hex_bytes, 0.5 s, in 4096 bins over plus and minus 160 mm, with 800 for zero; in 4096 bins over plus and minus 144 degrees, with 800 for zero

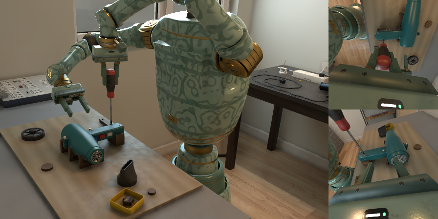R -294 466 1116, 56 42 -71, -78 -1 -62, 56. L -173 342 1093, -1 100 0, -93 -1 -37, 29. Base. Camera 586, 1 37 93, 100 -4 0

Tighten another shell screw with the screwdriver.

8008008008008008007D77FB7FB811802800ACBFD4800800800
